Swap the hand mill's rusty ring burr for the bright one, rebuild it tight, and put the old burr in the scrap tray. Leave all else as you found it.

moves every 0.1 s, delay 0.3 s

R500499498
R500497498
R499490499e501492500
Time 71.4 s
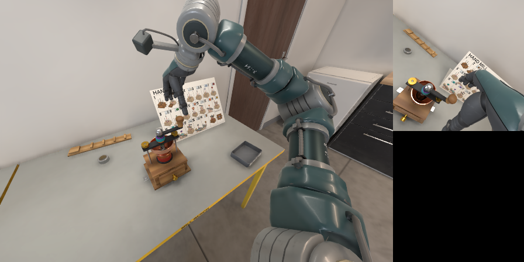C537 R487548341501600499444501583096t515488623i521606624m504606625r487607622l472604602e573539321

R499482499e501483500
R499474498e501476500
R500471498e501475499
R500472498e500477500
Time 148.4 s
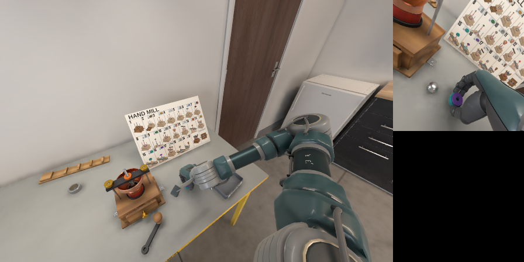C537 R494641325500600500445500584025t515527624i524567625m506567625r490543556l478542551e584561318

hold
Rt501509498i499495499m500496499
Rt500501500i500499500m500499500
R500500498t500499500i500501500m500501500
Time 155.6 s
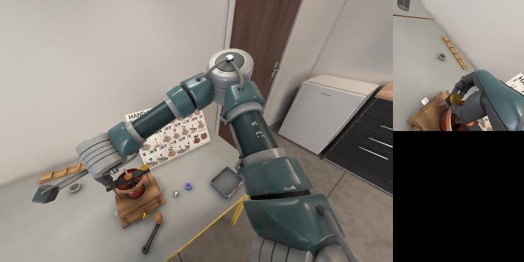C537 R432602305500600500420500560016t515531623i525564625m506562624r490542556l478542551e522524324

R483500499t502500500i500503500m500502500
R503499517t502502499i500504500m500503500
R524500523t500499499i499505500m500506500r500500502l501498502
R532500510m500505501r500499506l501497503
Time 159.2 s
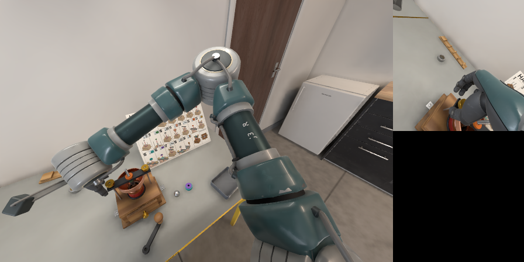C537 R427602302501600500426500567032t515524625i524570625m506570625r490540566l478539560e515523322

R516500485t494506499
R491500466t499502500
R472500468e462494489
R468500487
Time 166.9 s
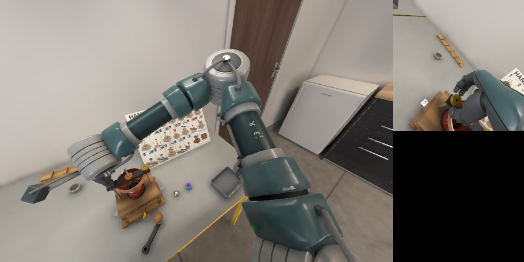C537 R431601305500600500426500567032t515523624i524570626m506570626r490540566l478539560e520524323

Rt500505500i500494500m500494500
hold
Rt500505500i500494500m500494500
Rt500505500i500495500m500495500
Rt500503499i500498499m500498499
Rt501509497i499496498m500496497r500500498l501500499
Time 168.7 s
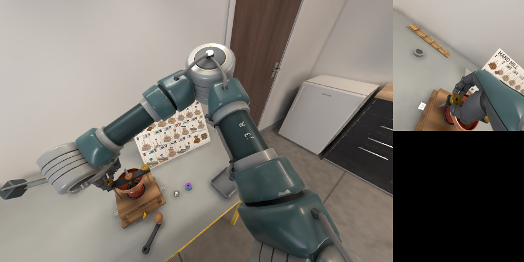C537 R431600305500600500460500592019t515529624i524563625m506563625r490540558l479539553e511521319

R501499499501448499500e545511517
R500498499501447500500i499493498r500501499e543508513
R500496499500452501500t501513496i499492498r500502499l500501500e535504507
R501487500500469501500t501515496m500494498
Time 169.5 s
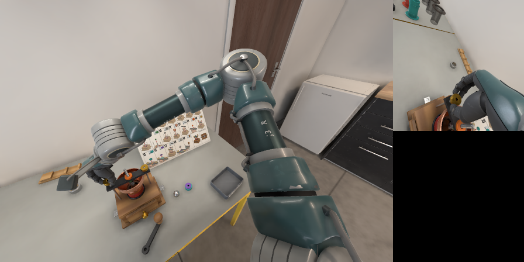C537 R432597305500600500404500529019t515530624i524564625m506563625r490543556l478542551e529524324

R539469524500517500500e543490491
R544483528500520500500e545496492
R546494530500521500500e544503493
R546507530500521499500e541510495
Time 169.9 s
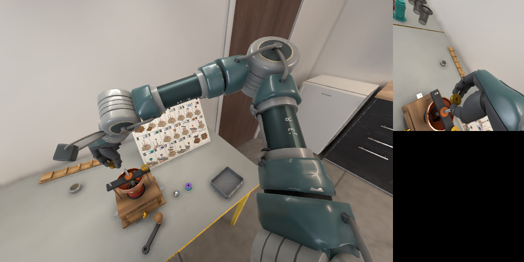C537 R441582312500600500409500542018t515530624i524563625m507563625r490543556l478542551e541518322

R544516529500520499500
R537529524500517499500
R529541518500513500500
R519550512500509500500
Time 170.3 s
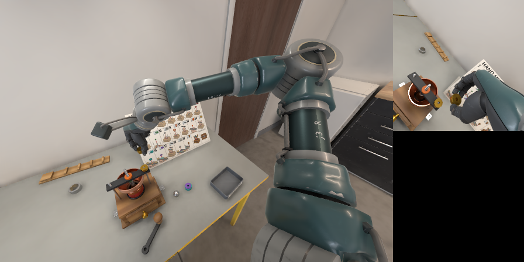C537 R460581324500600500425500566018t515530624i524563625m507563625r490543556l478542551e559519319

R512554507501506499500
R509556505501504499500e501536513
R509557504500504500500e502540512
R509557505500504500500
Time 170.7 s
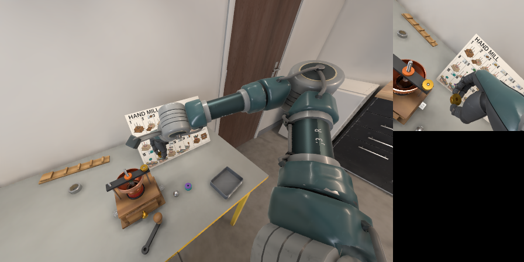C537 R471598331500600499438500578018t515530624i524563625m507563625r490543556l478542551e567528320

R508556504501503500500e499537508
R507552504501503500500e499536506
R508548504500503500500e499530504
R505537503500503500500
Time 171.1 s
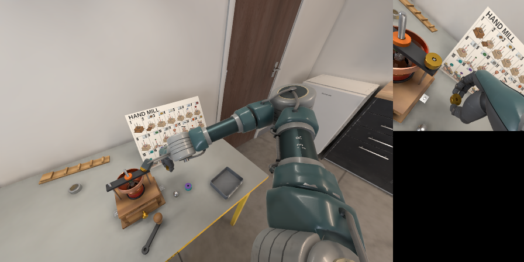C537 R474618333500600499442501581018t515530624i524563625m507563625r490543556l478542551e567542325

R503527501
R501519499e499515501
R501516499e502517500
R500510499e503512500
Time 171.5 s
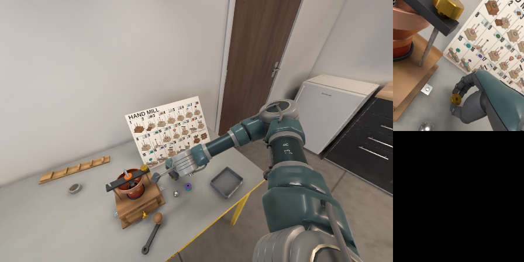C537 R477639335500600499445501584018t515530624i524563625m507563625r490543556l478542551e565554327

hold
hold
R500500499
hold
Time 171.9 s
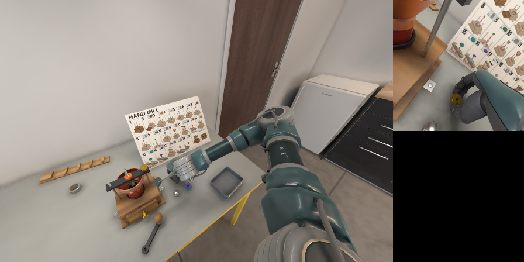C537 R477644335500600500445500584018t515529624i524563625m507563625r490543556l478542551e565560327

Rt501509498i499495499m500497499
R500499499t500501500i500499500m500499500
Rt500499500i500501500m500501500
Rt500499500i500502500m500502500
Rt500499500i500502500m500502500
Rt500498500i500503500m500503500
Rt500493500i500507500m500508500r500499502l500499501
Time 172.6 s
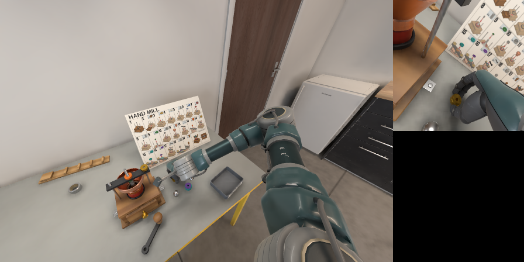C537 R477644335500600500445500584021t515528624i525564625m507564625r490543556l478542551e565560327

Rr500500504l500500503
Ri499505500r500499503l500499504
Rr500498506l501498506
Rr500498505
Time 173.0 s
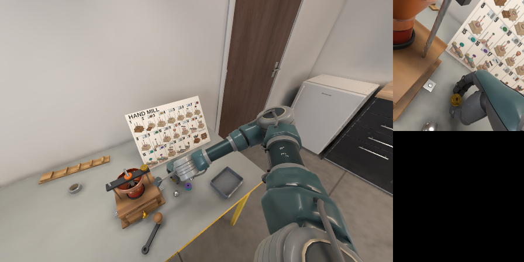C537 R477644335500600500445501584028t515525624i525568625m507568625r490543556l478542551e565560327

Rr500500503
Rr500500502l500500502
Rr500500502
R499493498
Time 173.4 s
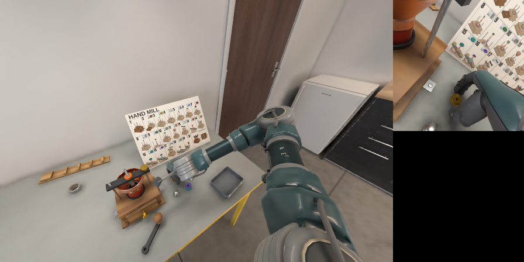C537 R477644335500600500445501584038t515520624i524573625m507573625r490540564l479539558e565560327

R499481497500502500500
R498468493500507500500
R495459485500516500500
R491455478500523500500
R490453474500527500500
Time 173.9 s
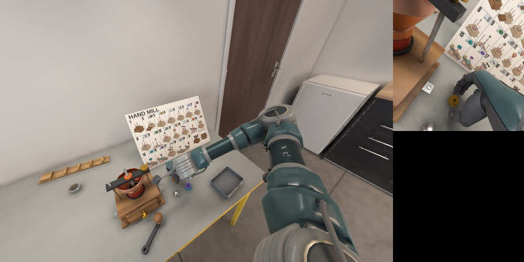C537 R477641335500600500446501584038t515520624i524573625m507573625r490541566l478539559e566558327

R490453474500528500500e461476508
R491453474500528500500
R489454475500529500500e453467501
R485455477500531500500e447455494
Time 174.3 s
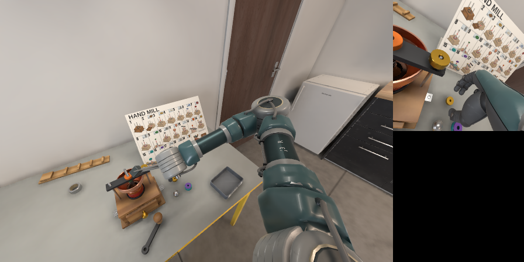C537 R474621327500600500476500597038t515520624i524573625m507573625r490541566l478539559e558552329

R477459484500534499500e444446487
R469468495500536499500e442448479
R466481503499533500500e448459477
R470494507500526500500e458475481
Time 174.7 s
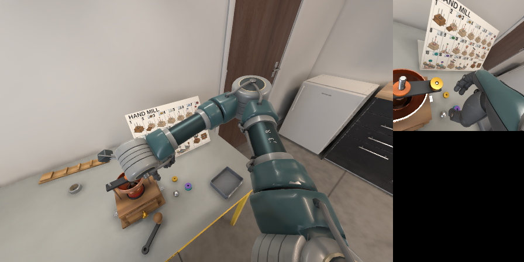C537 R469604318499600500517500598038t515520624i524573625m507573625r490541566l478539559e539539330

R480506506500518500500e469490488
R490514503500509500500e482502496
R497514500
R500509499
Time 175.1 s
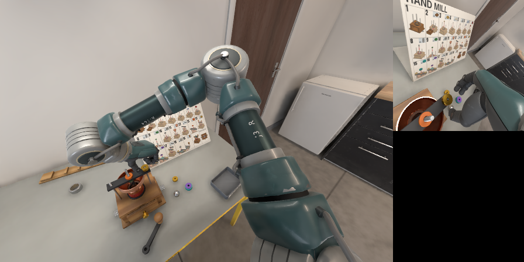C537 R458598320500600500556500583038t515520624i524573625m507573625r490541566l478539559e519522322

hold
hold
R499499498
hold
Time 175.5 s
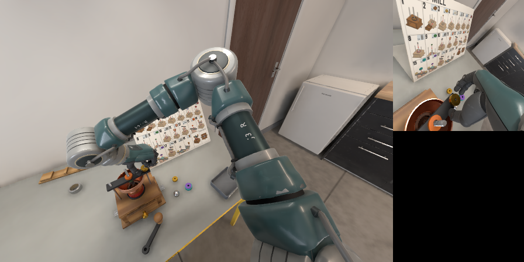C537 R456602320500600500560500580038t515520624i524573625m507573625r490541566l478539559e514523321

hold
hold
R499499498
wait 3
Rt500505500i500495500m500495500
Rt500510500i500490500m500490500
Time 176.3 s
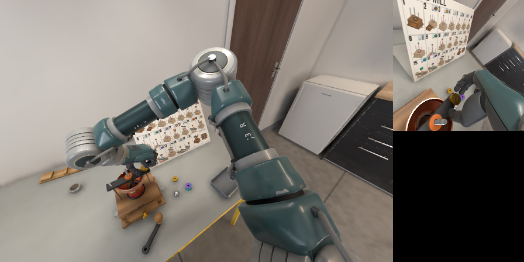C537 R456602320500600500560500580038t515520624i524573625m507573625r490541566l478539559e513523321

Rt500506500i500496500m500496500
Rt502521494i499490497m499491496r500500499l501500499
Rt505538483i497481493m499483492r500500497l501500497
Rt508550468i496472488m498475487
R500499499500496500500t508547469m499479489r500500497
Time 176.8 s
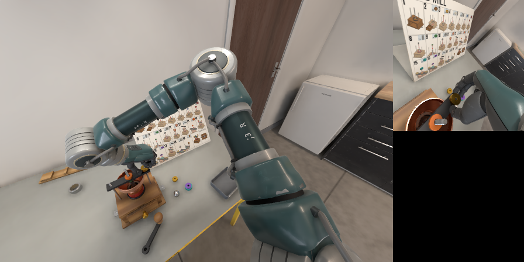C537 R456602320500600500560500580025t515526624i524567626m507566625r490541566l478539559e513523321

R500499500500486500500t509549468i494471487m498476488r500500497l501500498
R500499501501473500500t511547470i489475489l501501498
R502499501501459500500t511543474i490480491m502478489r500500497l500501498
R502499502500450500500t510538479i492481492m502481491l500500498e542498507
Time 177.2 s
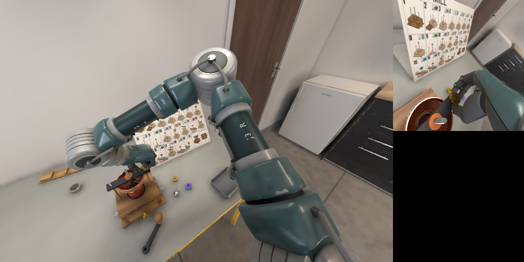C537 R456602320500600500560500580015t513533623i528563624m508562623r490541563l479539557e514523321

R501500502500446500500t509532484i492484493m501485493r500501497l500500498
R499500502501446500500t506526489i493486495m500489495l500501498
R499500502501446500500t504519493i493489496m500493497r500501497l500501498
R498500502501455500500t501514496i495491497m501496499l500501498
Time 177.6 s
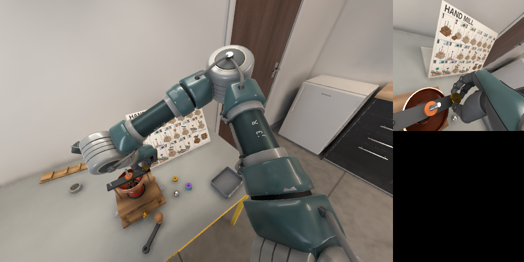C537 R456602321500600499512501599013t514533623i529562625m506562624r490541559l479540554e524522324

R498500501501474500500t500514496m501497499r499501499
Rt499520493i497488496m501496498r499502499
Rt500528488i497484494m500492496
Rt502536483i497481493m500488494r500501500
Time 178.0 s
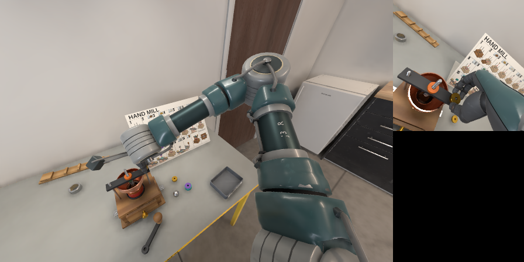C537 R455602321500600499445500583016t519531624i525564625m505560624r490542556l478541551e544526326

Rt502533485i497483493m500489494
R498500499500505500500t500513496i498493498m500496498e496496499
R496500499500509500500t500499500i499501500m500501500e489494499
R486500498500508500500t500498500i499502500m500502500
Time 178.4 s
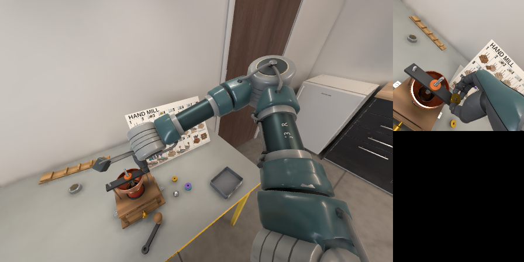C537 R455602321500600500438500579016t518531624i525564625m505560624r490543556l478541551e546527326

R477500499t501498500i500503500m501502500
R493499509t502500500i500503500m501502500
R522499519t501498499i500505500m500505500r500499501l500500501
R536499509t498497500i500503500m500506501r500498504l500499503
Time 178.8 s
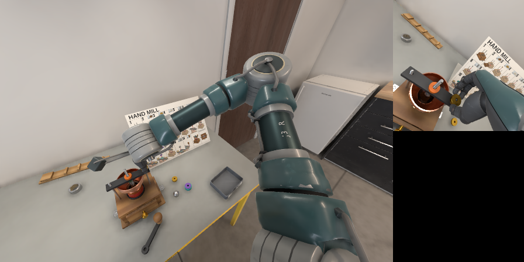C537 R454602321500600499445501584022t516527624i524564625m505562624r490543556l478541551e542525325

R529500491t490499500m500505501l501497504
R499500476t489504499m501503501r500499507l501498505e488493498
R471500471t497501500i500501501m501502501r500499505l500499503e460489500
R463500485i500499500r500499504l500500502e460493500
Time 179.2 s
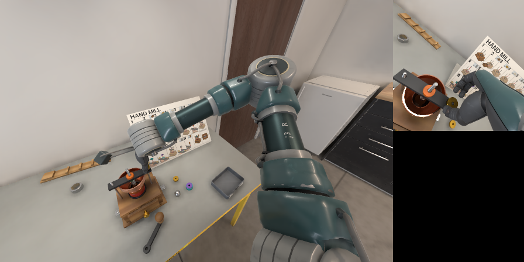C537 R458602325500600499446501584033t523520624i524569625m505567624r490542557l478541552e549527326

R474500505i499496500r500500502l500500502
R503499524i500499500r500500502
R529499528l501500502
R535499510
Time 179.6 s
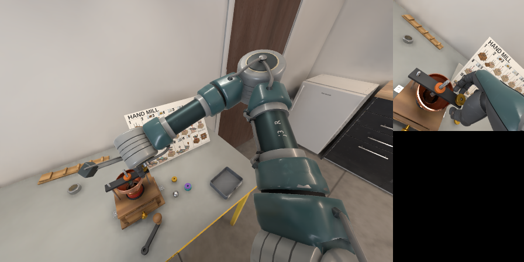C537 R452602317500600500446501584033t515523624i524571626m506572626r490540564l478539557e538524325

R526500490t492506499
R496500473l500500501e486493499
R471500470e459489500
R463500486
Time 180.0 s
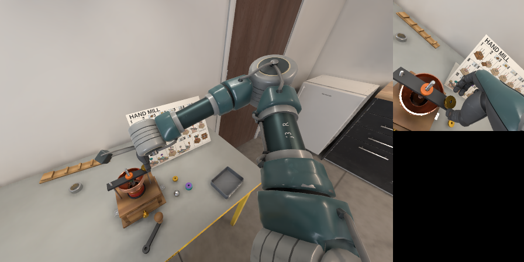C537 R458602325500600499446501584035t517520625i524570626m506570625r490540566l479539559e549527325

R474500506
R503498524t501500500
R529499527
R535499510
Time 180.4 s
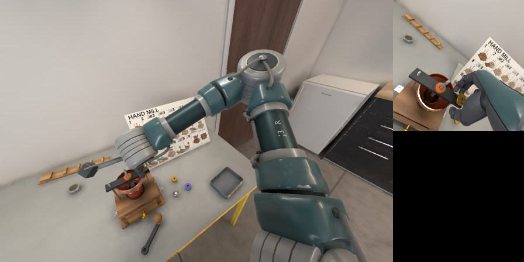C537 R452602317501600500446501584033t514524624i524571626m506572626r490540566l479539560e538524325

R525500490501500500500t492506500
R496500473t497503500e486492499
R471500470e459488499
R463500486
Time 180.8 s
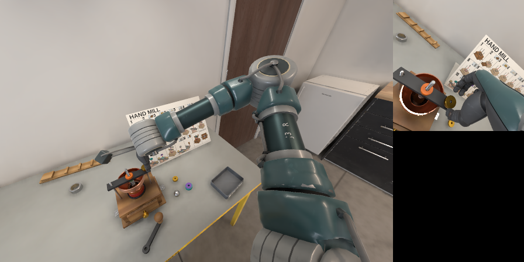C537 R458602325500600499446501584035t517521625i524570626m506570625r490540566l479539560e549527326

R474500506
R503498524
R529499527
R535500510
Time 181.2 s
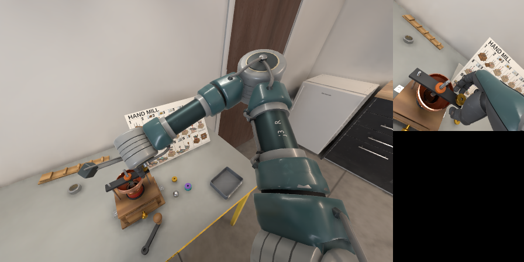C537 R452602317500600500445500584033t515524625i524571626m506572626r490540566l479539560e538524325

R525500491
R496500473e486492499
R471500470e459488500
R464500486
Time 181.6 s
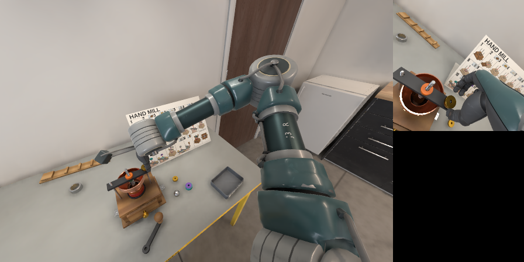C537 R458602325500600500446500584035t516521625i524570626m506570625r490540566l479539560e549527325

R475500506
R503499524
R528499527
R535499510
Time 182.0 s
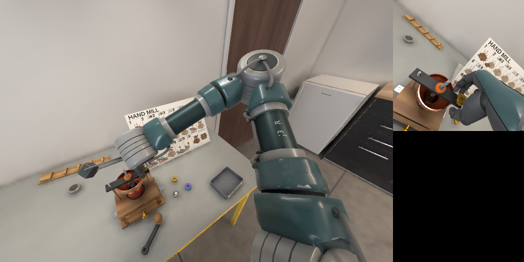C537 R452602317500600500445500584033t515523625i524571626m506572626r490540566l479539560e538524325

R526500491
R496500473e486493499
R470500470e458488499
R463500486
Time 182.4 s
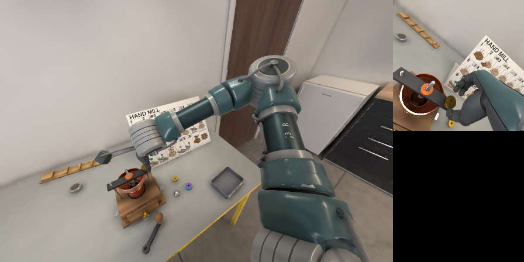C537 R458602325500600500446500584035t516521625i524570626m506570625r490540566l479539560e549527326

R475500506
R504498524
R529499527
R535500510
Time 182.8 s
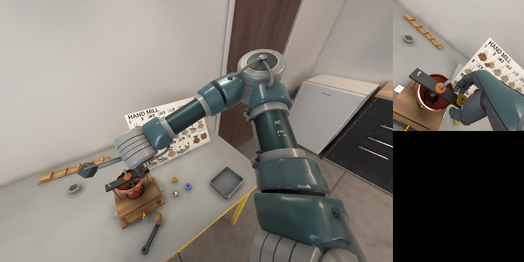C537 R452602317501600500445500584033t515523625i524571626m506572626r490540566l479539560e538524325

R525500491
R495500473e485493499
R470499470e458488500
R463500486
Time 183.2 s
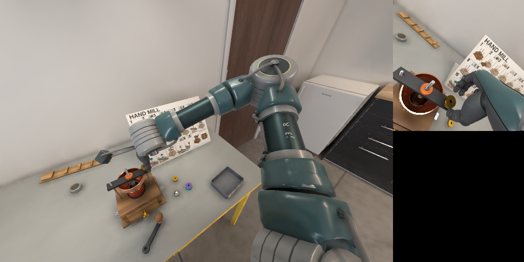C537 R458602325500600500446500584034t516521625i524570626m506570625r490540566l479539560e549527325

R475500506
R504499524
R529499527
R535499510
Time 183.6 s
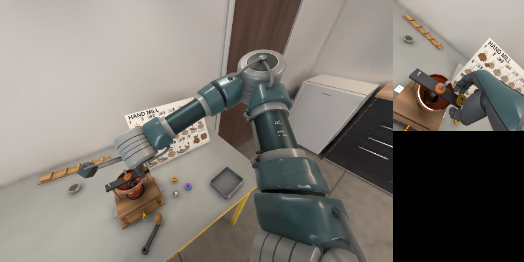C537 R452602317500600500445500584033t515523625i524571626m506572626r490540566l479539560e538524325

R525500491t493506499
R496500473e486493498
R470500470t500501500e458488499
R463500486
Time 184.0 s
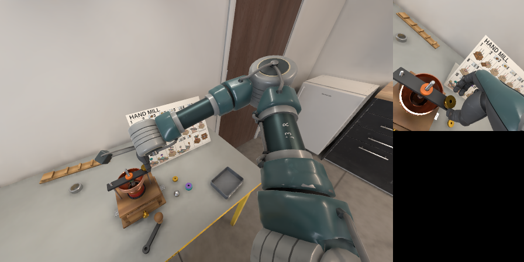C537 R458602325500600500446500584035t516521625i524570626m506570625r490540566l479539560e549527326

R475500506
R504499524
R529499527
R535499510
